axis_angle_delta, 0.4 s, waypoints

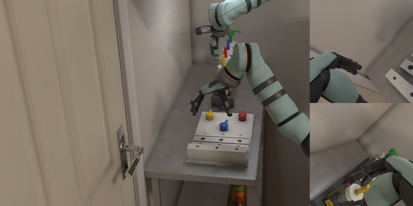R 595 -92 214, 1 -1 -100, 37 -93 1, 39, tips 13 14 105, 20 66 105, 5 66 105. L 491 293 190, 0 0 -100, -100 -9 0, 81, tips 13 10 103, 18 -89 104, 3 -89 105. Base. Camera 121 1466 828, 38 -81 -44, -92 -39 -7

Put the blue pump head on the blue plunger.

right position: -1.3 6.9 -4.6; rotation: -0.01 -0.02 1.00 25.1; gripper: 4.2; thumb: 0.0 -0.2 0.0; index: 0.0 0.1 0.0; middle: 0.0 0.1 0.0
left position: 0.0 0.0 0.0; rotation: 0.99 -0.11 -0.02 0.1
base: 0.0 0.0 0.0
